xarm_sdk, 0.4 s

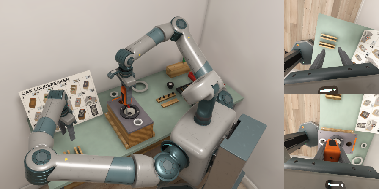R 478 -4 1094, 0 0 -100, 92 -38 0, 42. L 600 305 987, 0 0 -100, 100 5 0, 56. Base. Camera -169 681 1990, 46 -58 -68, -77 -64 2
right.set_servo_cartesian([477.7, -4.4, 1094.1, -179.9, 0.3, 67.7])
right.set_gripper_position(277)
left.set_servo_cartesian([599.8, 304.7, 987.3, 179.8, 0.1, 92.9])
left.set_gripper_position(372)
base.move(0.0, 0.0, 0.0)

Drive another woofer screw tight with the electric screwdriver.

right.set_servo_cartesian([477.7, -5.0, 1088.1, -180.2, 0.0, 67.2])
right.set_gripper_position(211)
left.set_servo_cartesian([600.2, 304.8, 987.1, 179.8, 0.0, 92.9])
base.move(0.0, 0.2, 0.0)
